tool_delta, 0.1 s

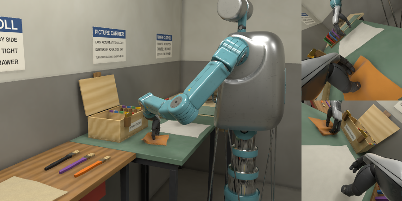R 197 404 1662, 3 100 2, -100 3 -3, 53, tips 15 13 124, 21 81 125, 4 81 125. L 26 448 1424, 0 100 -1, -25 -1 -97, 34, tips 15 -22 124, 21 -70 126, 4 -71 125. Base. Camera 465, 0 18 98, 100 -1 0

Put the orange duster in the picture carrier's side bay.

R464485504499501527501t500500500i500500500m500500500 L500504502500500500492t501497500i500506500m500505500 B500500500
